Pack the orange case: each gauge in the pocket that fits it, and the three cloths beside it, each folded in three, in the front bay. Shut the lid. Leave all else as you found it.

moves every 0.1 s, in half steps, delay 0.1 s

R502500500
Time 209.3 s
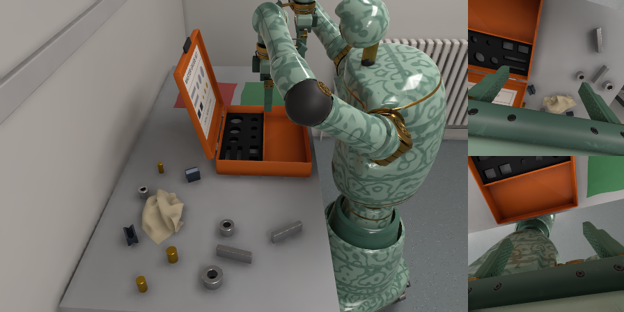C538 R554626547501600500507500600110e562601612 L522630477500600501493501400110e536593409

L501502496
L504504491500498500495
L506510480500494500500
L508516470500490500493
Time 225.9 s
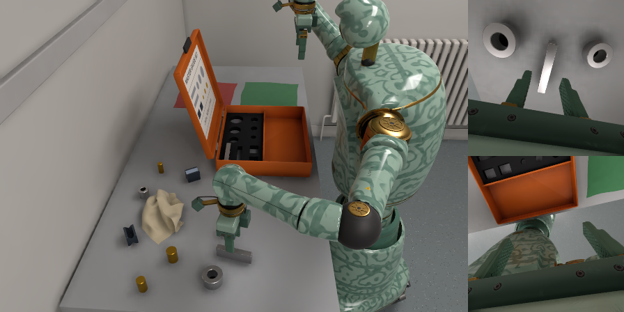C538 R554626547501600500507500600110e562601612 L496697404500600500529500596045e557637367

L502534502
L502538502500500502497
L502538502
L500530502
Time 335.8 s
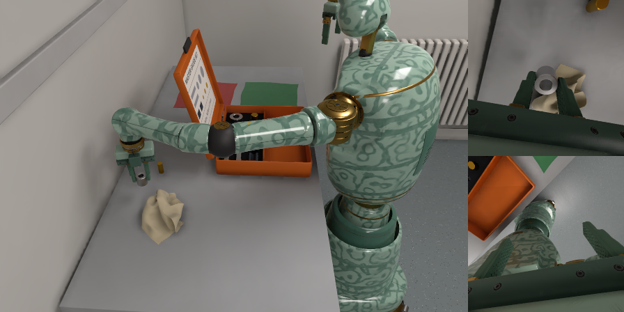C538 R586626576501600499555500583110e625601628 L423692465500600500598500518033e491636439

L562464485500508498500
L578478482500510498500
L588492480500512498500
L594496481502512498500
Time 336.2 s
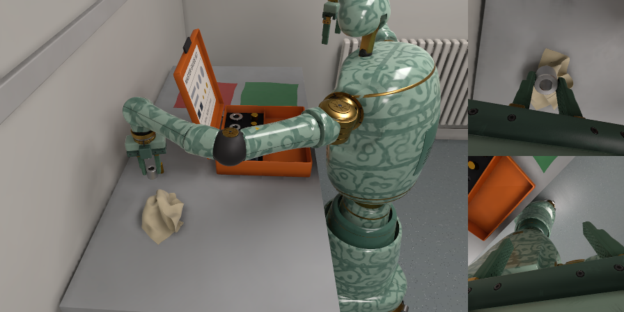C538 R586626576501600499555500583110e625601628 L435684462499600500599501512033e497633424

L596498480502512498500
L596498480500512498500
L594500481500514498500
L594500481502514498500
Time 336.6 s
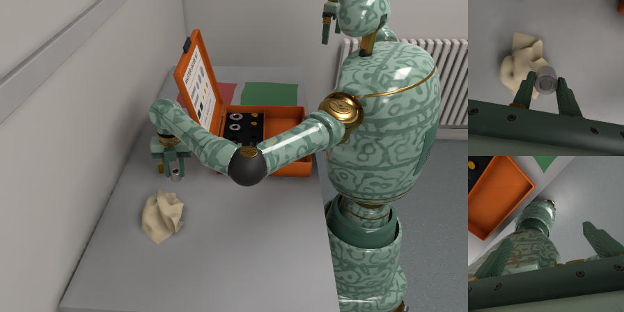C538 R586626575501600499555500583110e625601628 L455684458499600500600501503033e507635409

L596498480502514498500
L596498480500512498500
L594498483500512498500
L589500488500512498500
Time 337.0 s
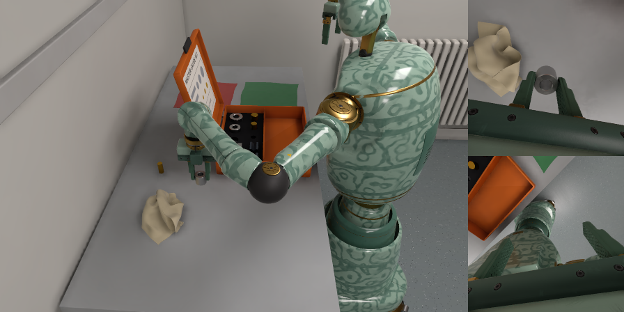C538 R586626575501600499555500583110e625601628 L474684454499600500600501494033e518638398

L578498501500512498500
L567498517500512498500
L553498538500512498500
L540500555502510498500
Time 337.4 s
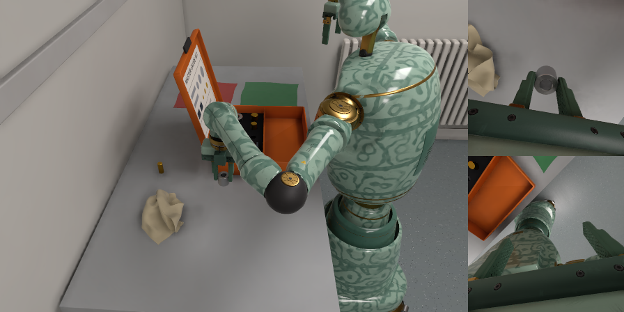C538 R586626575501600500555500583110e625601628 L490684454499600500599501485033e526639393

L525500572502508498500
L515498585500508500500
L509498592500508500500
L507498596502508500500e425478574
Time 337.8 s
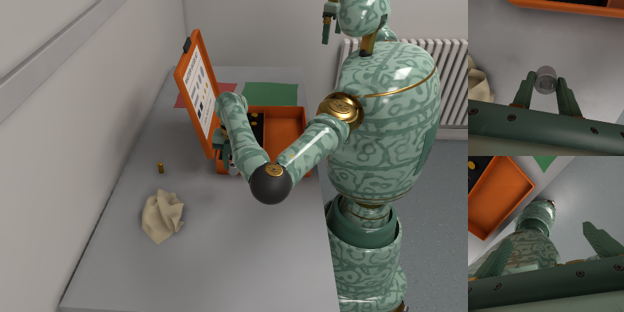C538 R586626575501600500555500583110e625601628 L496684468500600499598500479033e516637400

L507498596502508500500e431474581
L507498596502508502500
L509500596502508500500
L507500596502508500500
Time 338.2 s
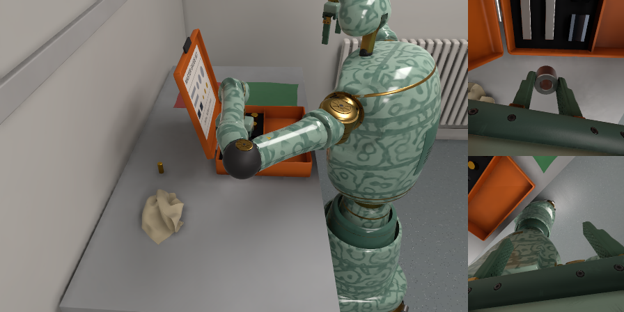C538 R586626575501600500555500583110e625601628 L498684488500600499596500473033e501633417

L505500595502508500500
L503500595502508500500
L497504596502508500500
L493508595500510502500
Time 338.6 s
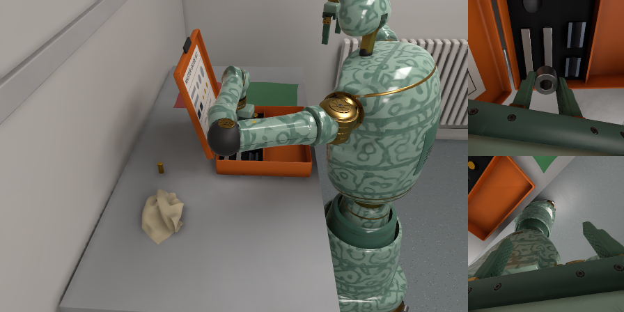C538 R586626575501600500555500583110e625601628 L499684508500600499595499468033e492631436

L488512592500510502500
L485514587502510502500
L488524570502508500500
L492532549502506500500
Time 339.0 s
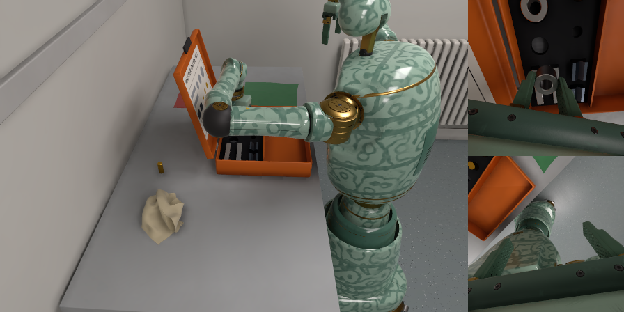C538 R586626576501600500555500583110e626601628 L497687527500600499592500461033e489632456

L495538526
L498540511
L498538502
L500534500
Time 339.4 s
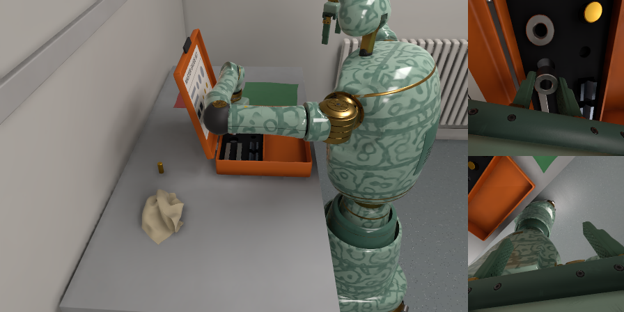C538 R586626576501600500555500583110e626601628 L496695534500600500591500459033e488636462

L500524500
L500514500
L502506500
hold
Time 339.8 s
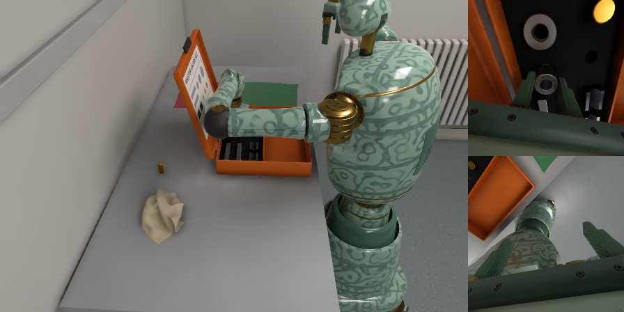C538 R586626576501600499555500583110e626601628 L495700534500600500591500459033e488639463

hold
hold
L500500498
hold
hold
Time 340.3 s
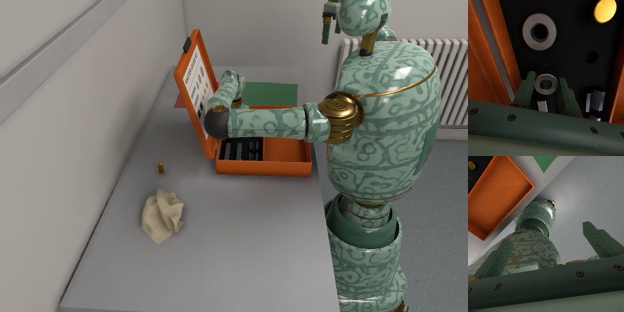C538 R586626576501600499555500583110e626601628 L495701534500600500591500459033e488639462

L502500500
L502504500
L502506500
L500508500
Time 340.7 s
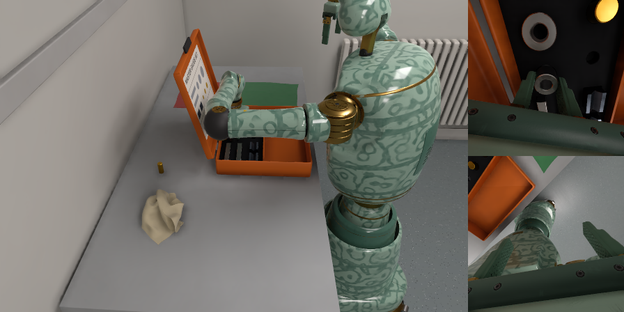C538 R586626576501600499555500583110e626601628 L495702534500600500591500459033e488640462

L500508500
L502508500
L502508500
L502508500
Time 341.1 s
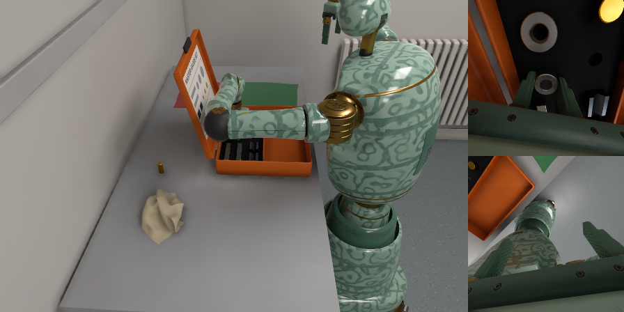C538 R586626576501600499555500583110e626601628 L495704534500600500591500459033e488641463

L500506498
L500504498
hold
hold
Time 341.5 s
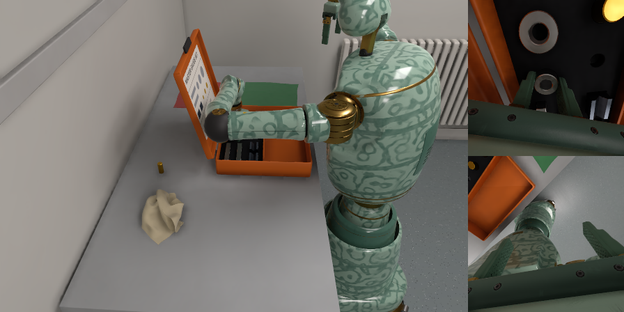C538 R586626576501600499555500583110e626601628 L495705534500600500591500459033e488642463

L502498500500500500510
L502498500500500500507
hold
hold
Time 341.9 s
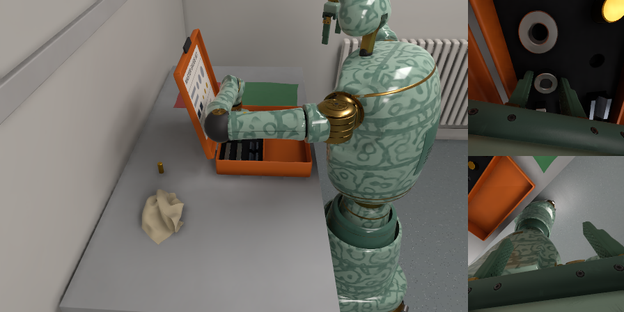C538 R586626576501600499555500583110e626601628 L495705534500600500591500459040e488642463

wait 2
L500492500
L500482500
L502468500
L504456497
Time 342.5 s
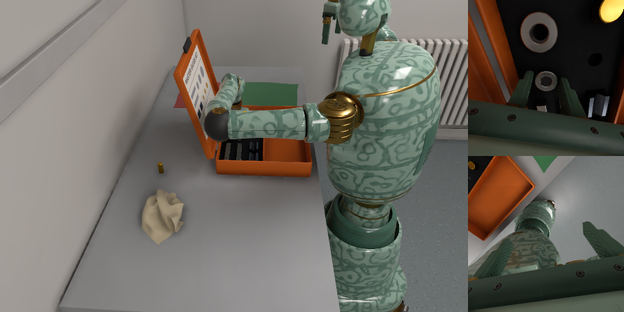C538 R586626576501600499555500583110e626601628 L495703534500600500591500459040e488641463

L503444495
L503438487500498500500
L501444467502494500500
L501458443502490500500
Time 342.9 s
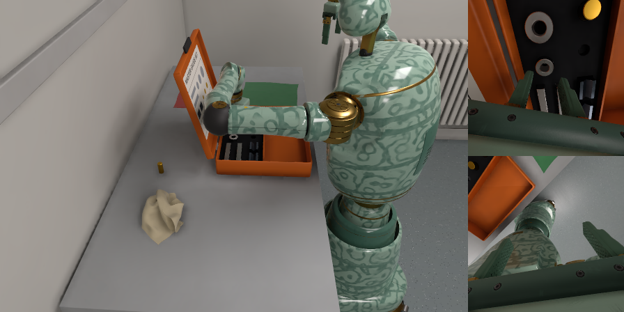C538 R586626576501600499555500583110e626601628 L496691532500600500591500459040e488635461

L498476421504486499500
L498488409504482499500
L497494403504480499500
L496494401504482499500
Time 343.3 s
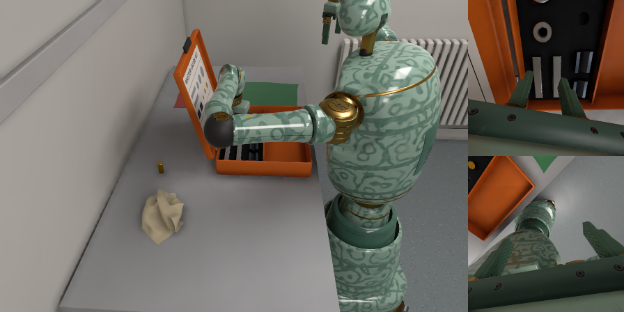C538 R586626576501600499555500583110e626601628 L495687515500600504595501470040e490633444

L496494401504482497500
L498496400504482497500
L498496400504482499500
L496494401504482499500
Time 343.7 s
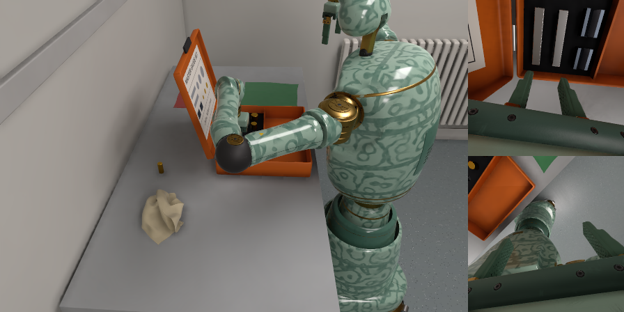C538 R586626576501600499555500583110e626601628 L495686494500600507598501483040e498635421

L496494401504480499500
L494494401504480499500
L493494404504482499500
L490496408504484497500
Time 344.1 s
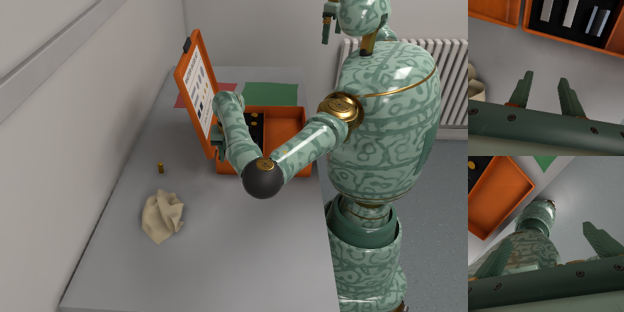C538 R586626575501600499555500583110e626601628 L493685474499599511600501497040e514637402

L480498420504484497500
L466498435504484499500
L450498453504486501500e520506488
L437500470504488501500e496506501
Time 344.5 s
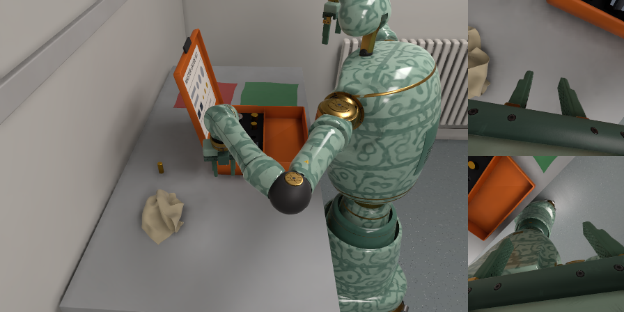C538 R586626575501600499555500583110e626601628 L488684458499599515600500508040e528638391

L424502487504490501500
L412504499504492501500
L405504507504494501500
L402504512505494503500
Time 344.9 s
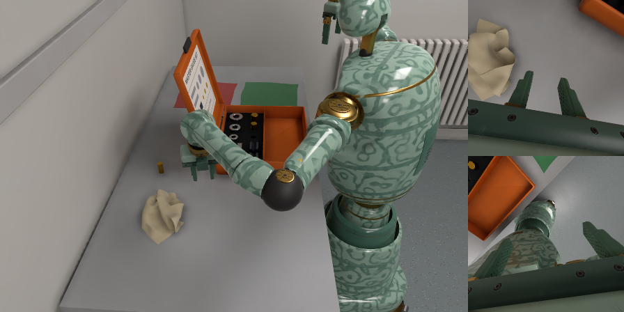C538 R586626575501600500555500583110e626601628 L471685456498598518599499515040e524638394

L401502514505492503500
L401504516505492503500
L406504521505494503500
L414504530505494503500
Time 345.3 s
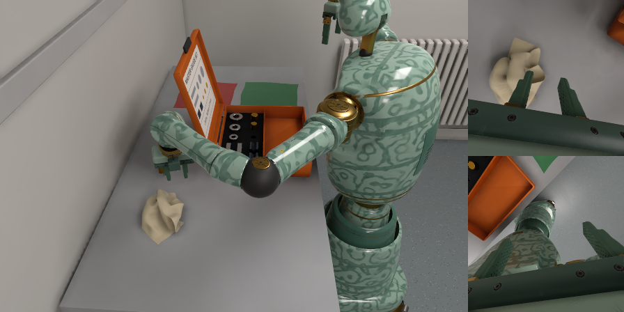C538 R586626575501600500555500583110e625601628 L451686459496598522598499520040e512637403

L427502541505494503500e449492559
L439502553
L455502568503498504500
L468504582
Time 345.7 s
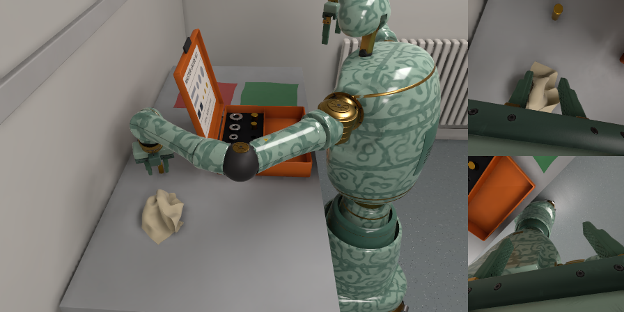C538 R586626575501600500555500583110e625601628 L436686468495597524597499523040e502636416

L478504592
L485504595
L489510586
L492516571
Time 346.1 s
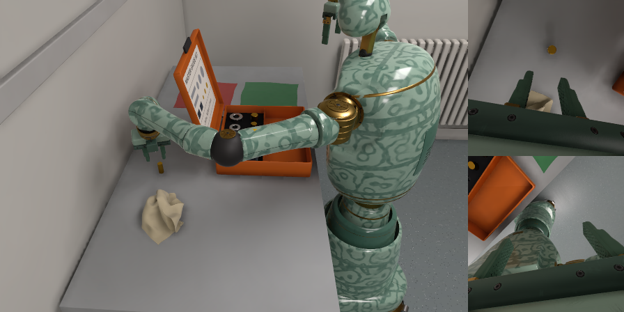C538 R586626576501600500555500583110e625601628 L432688487495597525597500523040e494636429

L497526546
L499534525
L500530510
L501520504
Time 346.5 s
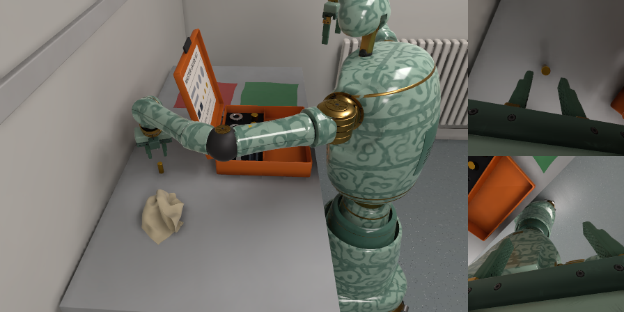C538 R586626575501600500555500583110e625601628 L431694495494597525597500523040e491639438

hold
L502502500
hold
hold
L500502500
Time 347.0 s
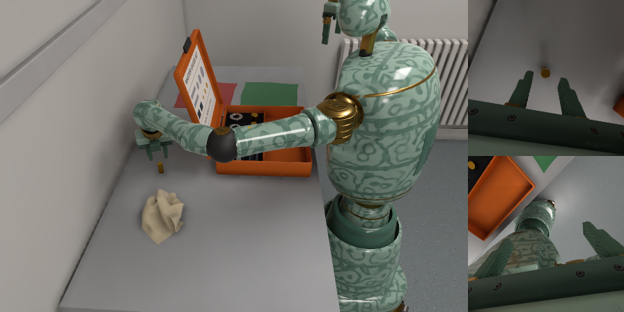C538 R586626575501600500555500583110e625601628 L431696496494597525597500523040e491640438

L500508500500500500497
L502518502
L502526502500500500495
L500534502
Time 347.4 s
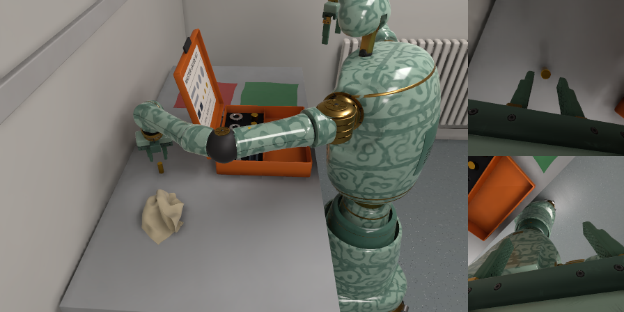C538 R586626576501600499555500583110e625601628 L431698496494597525597500523037e491641438

L500540502
L500538502
L500532502
L500520502
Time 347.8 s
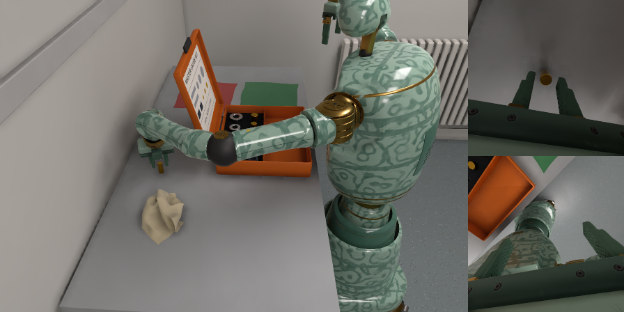C538 R586626576501600499555500583110e625601628 L431706496494597525597500523034e491644439

L502512502500500500497
hold
L502502500
hold
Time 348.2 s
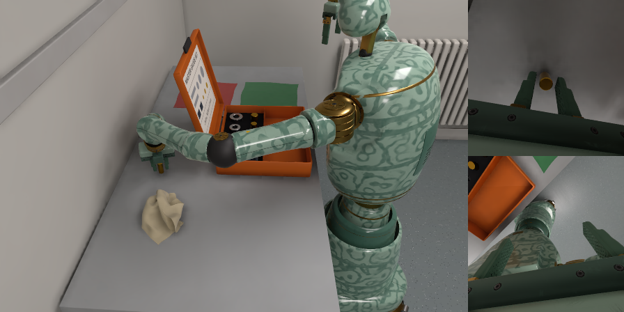C538 R586626576501600500555500583110e625601628 L431709497494597525597500523031e491646440

hold
L500498500
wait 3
L502498500500500502469
hold
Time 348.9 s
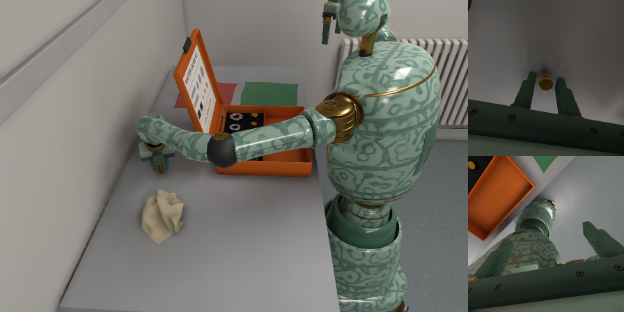C538 R586626576501600499555500583110e625601628 L431709497494597525597500523031e491646440

hold
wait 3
L500494498
L500486498
L501474496
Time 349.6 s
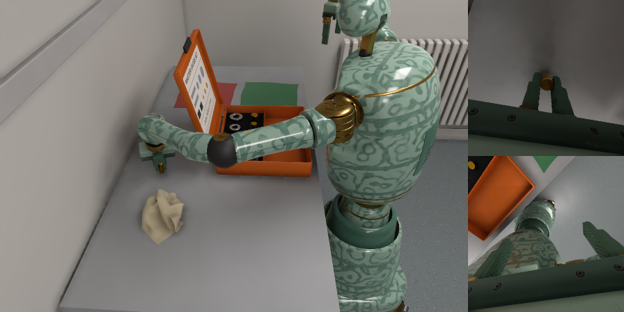C538 R586626576501600499555500583110e625601628 L431708497494597525597500523017e491646439

L503464495
L503454493
L502444489
L503438483
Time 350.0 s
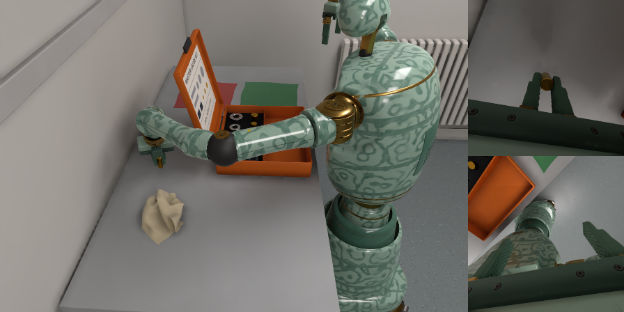C538 R586626576501600499555500583110e625601628 L431701496493597525597501523017e491643438

L505436474
L508446458
L510458441
L513470424
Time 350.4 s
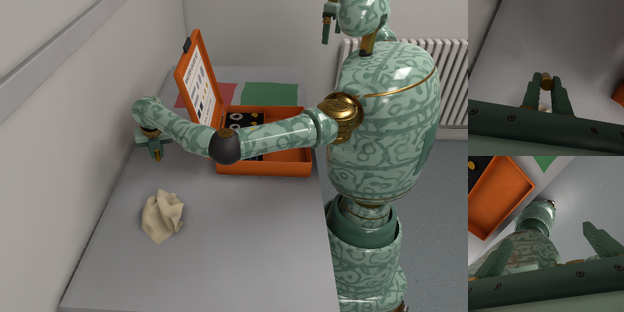C538 R586626576501600499555500583110e625601628 L432689489493597525597501523017e493638433

L515480415500500498500
L521488414
L526490419
L537490429500502500500
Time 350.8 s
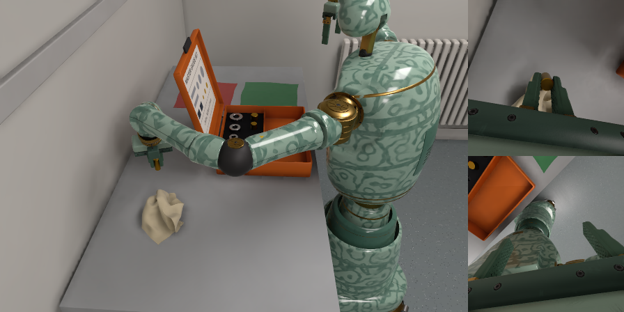C538 R586626576501600499555500583110e625601628 L436685471494597525597500523017e499636420

L545492440500504500500
L556494452500506498500
L566494464500508498500
L579496476500510498500
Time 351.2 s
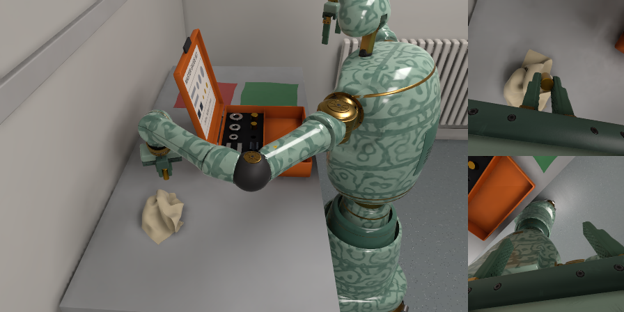C538 R586626575501600499555500583110e625601628 L446684460494597525598500520017e508637408

L589498484500510498500
L594498491500510498500
L595498495502512500500
L595500495502512498500
